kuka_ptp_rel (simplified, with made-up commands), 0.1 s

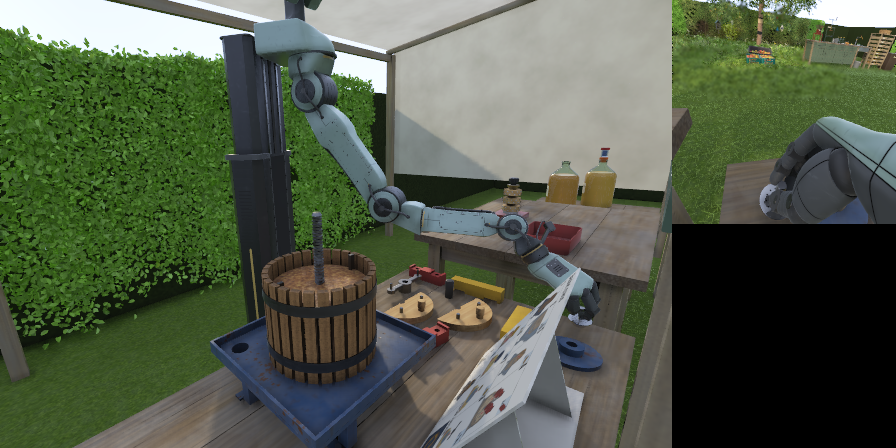R joints 10 30 60 -18 -47 68, 814 -148 78, 41 23 -88, 49 -87 0, 5, tips 20 42 148, 31 65 150, 8 67 150, -14 50 69. Torso joints 594. Base. Camera 412 -1020 519, -25 93 -26, 97 25 -3

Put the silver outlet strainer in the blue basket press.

PTP_REL {A1 1.41, A2 -1.82, A3 5.08, A4 1.74, A5 -2.99, A6 -2.79}
GRIP(0.0)
SET_thumb({thumb_x 0.0, thumb_y 1.0, thumb_z -0.5})
